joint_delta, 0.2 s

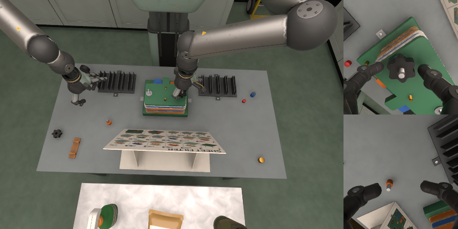R joints 102 70 -125 128 -69 -11 -9, 365 -340 153, 0 0 -100, -90 44 0, 52, tips 0 -35 132, 23 103 129, 0 34 133, -23 103 129. L joints 101 17 -122 130 -61 -9 -23, 335 76 158, 0 0 -100, 76 -65 0, 50, tips 0 35 145, 23 -101 131, 0 -33 146, -23 -103 129. Torso joints 863. Base. Camera 742 18 906, -37 1 -93, -2 100 3

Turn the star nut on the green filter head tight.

R502501501502497502502501t500500501i500500500m500500500r500500499 L482510523500474498784501t500500500i500497498r500501501 T499
